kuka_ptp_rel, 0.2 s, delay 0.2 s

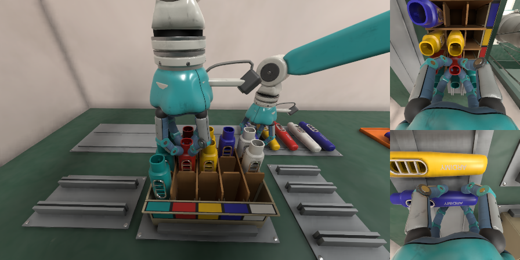R joints 76 35 -95 68 92 -63 -86, 534 -195 21, 0 1 -100, -69 72 1, 36, tips 0 -26 122, 24 0 122, 0 23 122, -26 0 122. L joints 116 22 -113 107 -73 47 -42, 350 17 150, 2 -1 -100, -73 -69 0, 16, tips 0 16 122, 16 0 123, 0 -13 122, -13 0 122. Torso joints 447. Base. Head 0 34. Camera 165 0 305, 83 0 -56, 0 -100 0

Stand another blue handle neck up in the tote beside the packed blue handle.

R: PTP_REL {A1 1.24, A2 1.42, A3 0.44, A4 2.57, A5 -0.24, A6 -0.83, A7 0.90}
R: GRIP(20.7)
L: PTP_REL {A1 -0.10, A2 -0.11, A3 -0.08, A4 -0.06, A5 -0.13, A6 -0.10, A7 0.08}
L: GRIP(2.8)
L: SET_thumb({thumb_x 1.0, thumb_y 13.9, thumb_z 6.0})
L: SET_index({index_x 21.0, index_y -2.0, index_z 11.0})
L: SET_middle({middle_x 2.0, middle_y -20.0, middle_z 11.0})
L: SET_ring({ring_x -16.9, ring_y -2.0, ring_z 8.0})
